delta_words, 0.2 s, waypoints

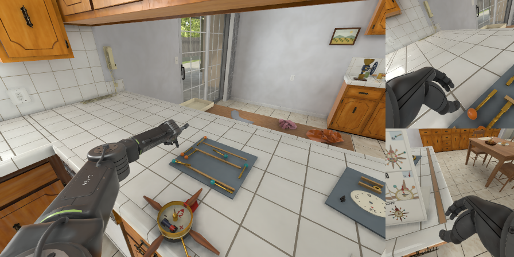R 668 460 -269, -42 79 45, 90 31 30, 32, tips 13 17 104, 20 61 105, 5 62 106, -8 34 55, -18 32 50. L -97 492 724, 28 93 25, 66 0 -75, 29, tips 13 -18 104, 20 -60 105, 5 -60 105, -8 -34 56, -18 -33 50. Base. Head 37 29. Camera 573, 0 48 88, 100 0 0

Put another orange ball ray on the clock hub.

R left 1 up 1 open 1t500500500i500500500r500500500l500500500 L down 3 tipright 1 close 1t500500499i500501500m500500500r500500501l499500500 B500500500 E499500
